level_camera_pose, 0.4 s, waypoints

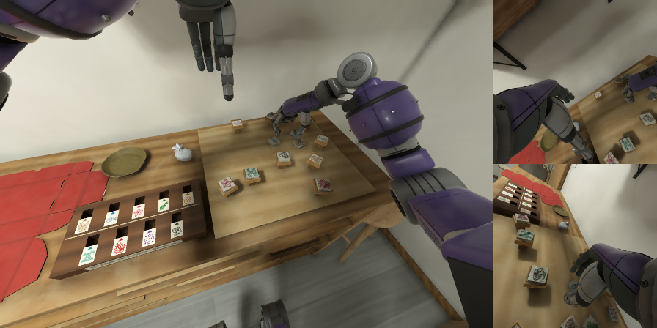R 129 336 408, -6 100 0, -95 -6 32, 42, tips 15 18 124, 24 75 126, 7 76 125, -10 40 66. L -44 121 299, 0 100 0, 28 0 -96, 96, tips 15 12 123, 21 -106 124, 4 -106 125, -13 -107 122. Base. Head -16 50. Camera 1230, 0 77 64, 100 0 0
R532584352494600500405494532042t500500500i500500500m500500500r500500500 L489530325500600500528500404096t500500500i500500500m500500500r500500500 B500500500 E500500

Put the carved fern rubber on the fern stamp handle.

R546593374500600500424500565042m500501500
